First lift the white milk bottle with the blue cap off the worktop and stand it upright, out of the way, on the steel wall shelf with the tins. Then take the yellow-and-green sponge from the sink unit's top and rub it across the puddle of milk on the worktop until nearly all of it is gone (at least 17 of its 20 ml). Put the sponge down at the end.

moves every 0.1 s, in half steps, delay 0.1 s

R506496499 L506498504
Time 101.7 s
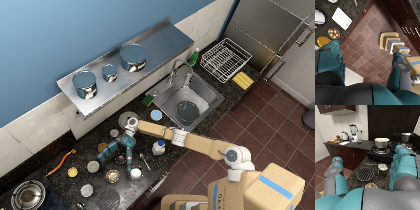C558 R480836345465507407407506535156t500404681i543593684m514593684r486593684l457593684e576804378 L547720121500600500500500600156t500597680i543407683m514407683r486407683l457407683e614684162

R514498507502504499500t500506500i500494500m500494500r500494500l500494500
R530504517506508495500t500511500i500489500m500489500r500489500l500489500
R551510529511512490500t500511500i500489500m500489500r500489500l500489500
R566514537513518489500t500509499i500495500m500495500r500495500l500495500
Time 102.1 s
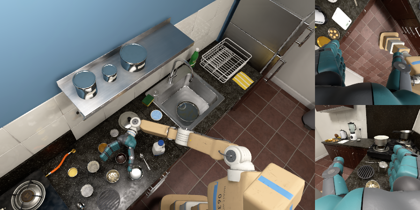C558 R483837347462512408408508539148t500411682i543585684m514585684r486585684l457585684e583808381 L547721121501600500500500600156t500597680i543407683m514407683r486407683l457407683e614684162

R577520545516522488500t500505501
R583522549517522485500t500499499i500499500m500499500r500499500l500499500 L504498505
R585522548517522485500t500500499i500501500m500501500r500501500l500501500
R584524546517524485500t500511502i500496501m500496501r500496501l500496501
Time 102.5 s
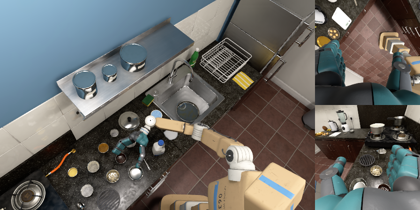C558 R500842356450528418417511555140t500416681i543582684m514582684r486582684l457582684e610814393 L548720121501600500500500600156t500597680i543407683m514407683r486407683l457407683e613684162

R581524545517522485500t500501499i500498499m500498499r500498499l500498499
R583524544519522484500t500504501i500498500m500498500r500498500l500498500
R584524546519522484500t500514502i500494501m500494501r500494501l500494501
R583522544519522484500t500500499i500499500m500499500r500499500l500499500
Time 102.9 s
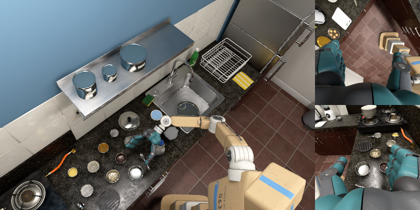C558 R518848367441546434430511571133t500420682i543579684m514579684r486579684l457579684e636807405 L547720122501600500500500600156t500597680i543407683m514407683r486407683l457407683e613684163

R581522545519522484500t500507501i500497501m500497501r500497501l500497501
R581524545519522484500t500492498i500502499m500502499r500502499l500502499
R578524543518520487500
R573522541518518487500
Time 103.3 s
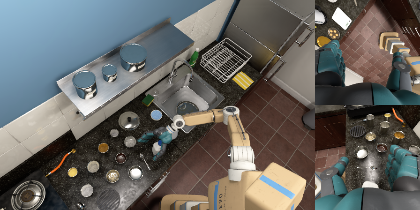C558 R535854377437562453445507583128t500424682i543577684m514577684r486577684l457577684e654791413 L548720122501600500500500600156t500597680i543407683m514407683r486407683l457407683e612684163

R566518535515518486500
R556514529513516489500
R544512523511512490500
R533508518507508492500
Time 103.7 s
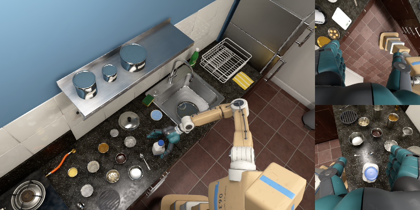C558 R548858384438572469456502590134t500419681i543579684m514579684r486579684l457579684e662775418 L548720122501600500500500600156t500597680i543407683m514407683r486407683l457407683e612684163

R520504510505506496500
R512502506
hold
hold
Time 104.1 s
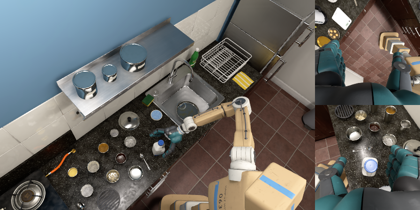C558 R552860386439575473460500592134t500419681i543579684m514579684r486579684l457579684e664771418 L547720122501600500500500600156t500597680i543407683m514407683r486407683l457407683e612684163

R502496499
hold
R503498501t500502500i500497500m500497500r500497500l500497500
R508506507500506500500t500508500i500491500m500491500r500491500l500491500
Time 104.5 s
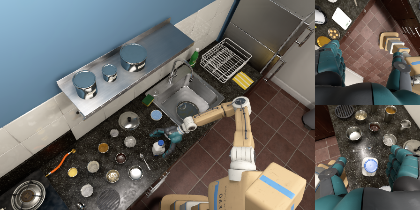C558 R552860386439575473460500591134t500419681i543579684m514579684r486579684l457579684e664771418 L548720122501600500500500600156t500597680i543407683m514407683r486407683l457407683e612684163

R511514513502516499500t500511500i500488500m500488500r500488500l500488500
R512526516502524499500t500511500i500488500m500488500r500488500l500488500
R511538519502524499500t500511500i500488500m500488500r500488500l500488500
R510556517500514500500t500511500i500488500m500488500r500488500l500488500
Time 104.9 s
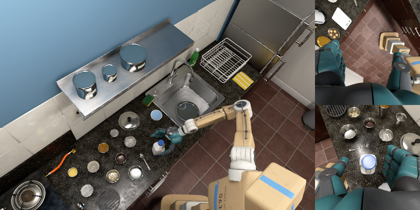C558 R553865389437575482472500596112t500428681i543566684m514566684r486566684l457566684e667776416 L548720122501600500500500600156t500597680i543407683m514407683r486407683l457407683e612684163

R507568510500504500500t500511500i500488500m500488500r500488500l500488500
R504568505t500511500i500488500m500488500r500488500l500488500
R503556501t500511500i500488500m500488500r500488500l500488500
R503540501t500511500i500488500m500488500r500488500l500488500
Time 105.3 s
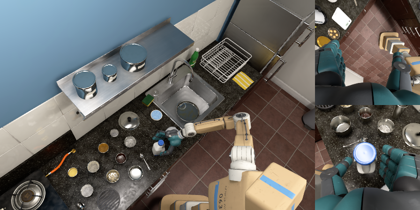C558 R554879391436575484475500597087t500439681i543552684m514552684r486552684l457552684e672794406 L548720122501600500500500600156t500597680i543407683m514407683r486407683l457407683e612684163

R503526501t500511500i500488500m500488500r500488500l500488500
R503512501t500511500i500490500m500490500r500490500l500490500
Rt500499500i500495500m500495500r500495500l500495500
Rt500505499
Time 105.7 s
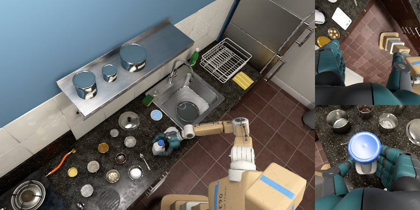C558 R554884391436575484475500597066t500448681i543540684m514540684r486540684l457540684e672802401 L548720122501600500500500600156t500597680i543407683m514407683r486407683l457407683e612684163

Rt500516498i500494499m500495499r500495499l500494499
Rt500527495i500490498m500490498r500491498l500490498
Rt500529494i500489497m500489497r500489497l500489497
Rt500529493i500487497m500487497r500487497l500487497
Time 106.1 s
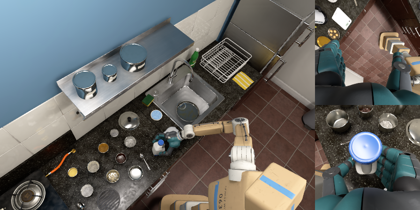C558 R554884391437576484475500597064t500450680i543539684m514539684r486539684l457539684e672802401 L547720122501600500500500600156t500597680i543407683m514407683r486407683l457407683e612684163

Rt500529494
hold
hold
hold
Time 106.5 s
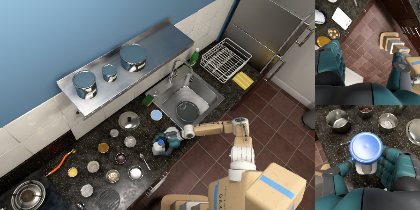C558 R554884391437576484475500597063t500450680i543539684m514539684r486539684l457539684e672802401 L548720122501600500500500600156t500597680i543407683m514407683r486407683l457407683e612684163

R500474504
R493452508500502500500
R470432516500504500500
R456422528500508500500
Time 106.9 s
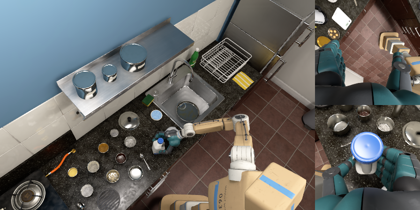C558 R553879393437576485476500597063t500450680i543539684m514539684r486539684l457539684e672797404 L548720122501600500500500600156t500597680i543407683m514407683r486407683l457407683e612684163

R441410530499508503500
R438408523499510503500
R441404511501514502500
R445400497501516502500
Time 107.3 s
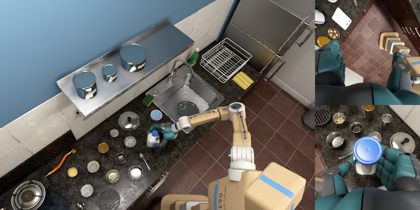C558 R540861399436576489484500599063t500450680i543539684m514539684r486539684l457539684e661783415 L547720122501600500500500600156t500597680i543407683m514407683r486407683l457407683e612684163

R448396489501518502500
R450396484501520502500
R451394481501520502500
R451396481500520500500
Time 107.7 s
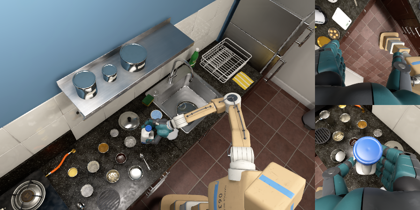C558 R528840397435576499498499600063t500450680i543539684m514539684r486539684l457539684e649768422 L548720122501600500500500600156t500597680i543407683m514407683r486407683l457407683e613684163

R454396482498518501500
R454394482499518503500
R459394484501518502500
R463392487501518502500
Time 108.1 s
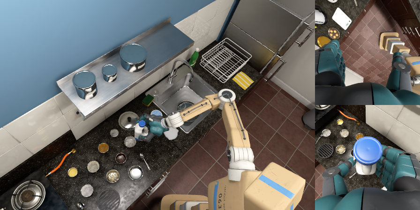C558 R517818394436576508513500599063t500450680i543539684m514539684r486539684l457539684e636762424 L547720122501600500500500600156t500597680i543407683m514407683r486407683l457407683e613684163

R469388490499520503500
R477386493499518503500
R485384496501516502500
R491384500501514502500
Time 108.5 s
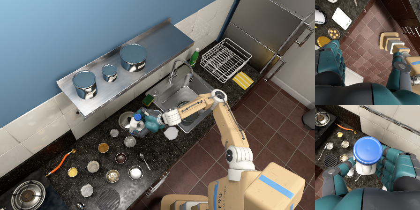C558 R510795392438576517527500596063t500450680i543539684m514539684r486539684l457539684e622763422 L547720122501600500500500600156t500597680i543407683m514407683r486407683l457407683e613684163

R497384504501508502500
R506384508501504502500
R514384511
R522386514501502502500
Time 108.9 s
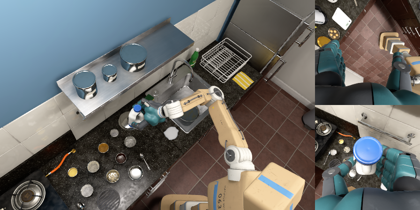C558 R509771393439576521532500595063t500450680i543539684m514539684r486539684l457539684e614754422 L547720122501600500500500600156t500597680i543407683m514407683r486407683l457407683e613684162

R528388518
R534390519501502502500
R536390520
R540394523500502500500
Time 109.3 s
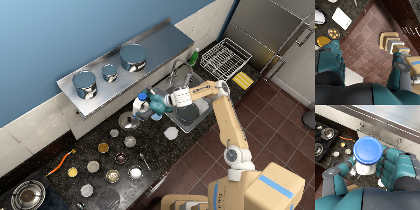C558 R515747396439576523534499594063t500450680i543539684m514539684r486539684l457539684e616738421 L547720122501600500500500600156t500597680i543407683m514407683r486407683l457407683e613684162

R541394529
R540400538501502502500
R540408552501502502500
R541414562501504502500
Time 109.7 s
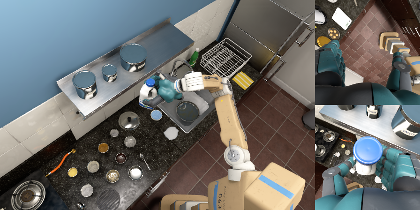C558 R522725403439576523535499594063t500450680i543539684m514539684r486539684l457539684e616730420 L547720122501600500500500600156t500597680i543407683m514407683r486407683l457407683e613684163

R541428576501508502500
R538442588501512502500
R534456599500516500500
R530470601500518500500
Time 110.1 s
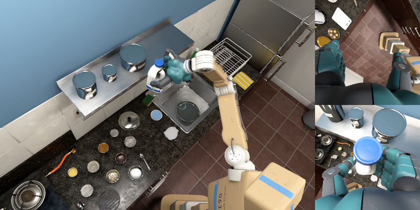C558 R530711420440576526541500591063t500450680i543539684m514539684r486539684l457539684e619724419 L548720122501600500500500600156t500597680i543407683m514407683r486407683l457407683e613684163

R525484603503516501500
R526490605503516501500
R527492607503518501500
R526492605503518501500
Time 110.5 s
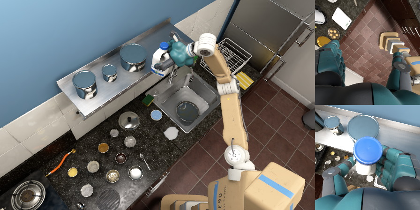C558 R535708444444576533551501586063t500450680i543539684m514539684r486539684l457539684e623722418 L547720122501600500500500600156t500597680i543407683m514407683r486407683l457407683e613684163

R523494604503516501500
R521496605503516501500
R521496601503518501500
R520494592504516500500
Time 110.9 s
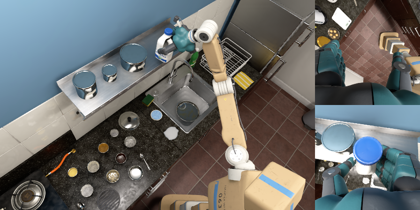C558 R540707467448576538560501580063t500450680i543539684m514539684r486539684l457539684e617724418 L547720122501600500500500600156t500597680i543407683m514407683r486407683l457407683e613684163

R513498578504514500500
R505504562504512498500
R497510541
R491512522
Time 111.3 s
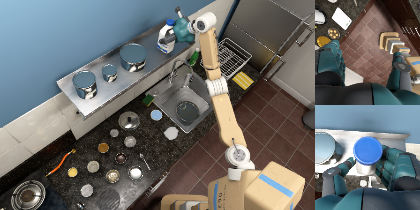C558 R542709484452577542567501575063t500450680i543539684m514539684r486539684l457539684e607722415 L547720122501600500500500600156t500597680i543407683m514407683r486407683l457407683e613685162

R494506510
hold
hold
hold
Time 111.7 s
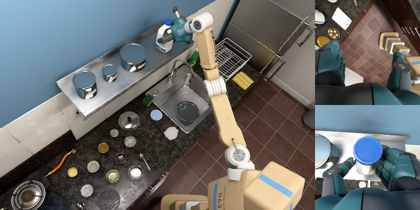C558 R540711487452576544567499574063t500450680i543539684m514539684r486539684l457539684e605722415 L547720122501600500500500600156t500597680i543407683m514407683r486407683l457407683e613685162

R506494495501500502500
hold
R505498496
R504502494
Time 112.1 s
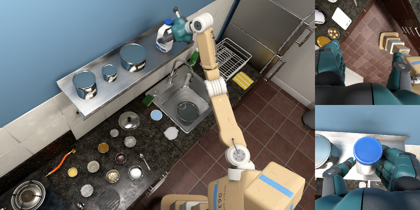C558 R540711487452576544567500574063t500450680i543539684m514539684r486539684l457539684e606723415 L547720122501600500500500600156t500597680i543407683m514407683r486407683l457407683e613685162

R505504493
R506504495
R506506495
R505506493
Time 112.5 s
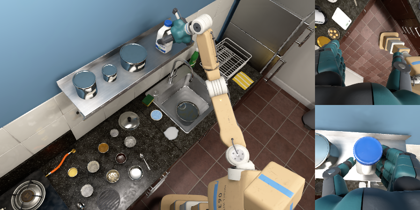C558 R540713487452576544567499574063t500450680i543539684m514539684r486539684l457539684e608724416 L547720122501600500500500600156t500597680i543407683m514407683r486407683l457407683e613684162

R506504495
R506504495
R505506493
R505510496
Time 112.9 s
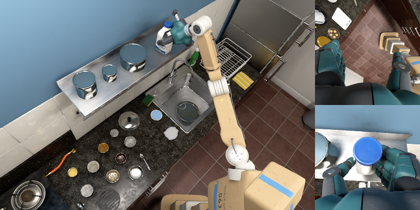C558 R540715487452576545567499574063t500450680i543539683m514539683r486539684l457539683e611725417 L548720122501600500500500600156t500597680i543407683m514407683r486407683l457407683e613685162

R505494497
R504494498
hold
hold
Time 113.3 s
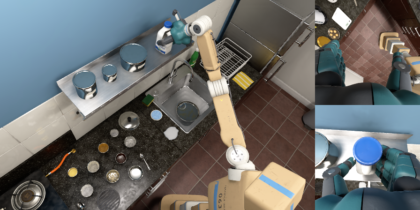C558 R540715487452576544567500574063t500450680i543539683m514539683r486539683l457539683e610725417 L547720122501600500500500600156t500597680i543407683m514407683r486407683l457407683e613684163

hold
R506496495
R505498496t500517498i500492499m500492499r500492499l500492499
Rt500503500i500499500m500499500r500499500l500499500
